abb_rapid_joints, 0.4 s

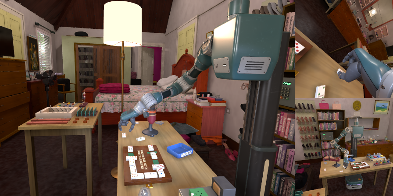R joints 18 51 -50 105 1 -58 49, 509 -250 866, 13 -29 -95, 99 12 10, 21, tips 15 21 124, 15 72 126, 6 43 74, -10 40 66, -21 39 59. Torso joints 837. Base. Camera 411 699 1217, -2 -99 -17, -100 2 3
MoveAbsJ [18.1,50.6,-50.5,104.6,1.0,-57.7,48.9], vmax, fine, tool0;
g_MoveTo 21.3;
Set_thumb [14.9,21.4,124.2];
Set_index [15.4,72.2,125.6];
Set_middle [6.3,43.2,73.9];
Set_ring [-9.7,40.0,65.9];
Set_little [-21.1,39.2,59.3];
Set_torso [837.0];
Set_base [0.0,0.0,0.0];

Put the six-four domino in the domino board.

MoveAbsJ [21.1,50.9,-51.8,97.6,4.4,-57.9,42.1], vmax, fine, tool0;
g_MoveTo 21.8;
Set_thumb [14.9,21.7,124.2];
Set_index [14.5,72.4,125.6];
Set_middle [6.3,43.1,73.9];
Set_ring [-9.8,40.1,66.6];
Set_little [-20.9,39.3,60.0];
